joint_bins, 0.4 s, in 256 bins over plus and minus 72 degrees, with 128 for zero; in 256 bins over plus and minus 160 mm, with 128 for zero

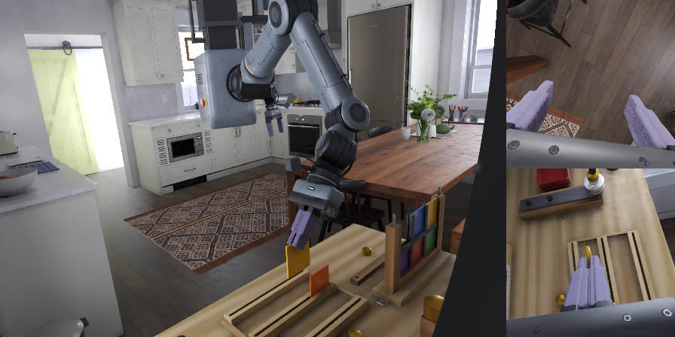R joints -6 123 -74 99 -46 7 61, -44 -766 196, -57 -26 -78, -40 91 0, 3. L joints -15 105 6 131 -65 5 -97, 347 388 219, 10 -9 -99, -79 -61 -2, 94. Torso joints 598. Base. Camera -281 -1336 520, 26 93 -26, 95 -29 -8

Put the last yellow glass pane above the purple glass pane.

123 141 149 130 113 142 128 0 128 128 128 128 128 128 128 255 128 128 128 128
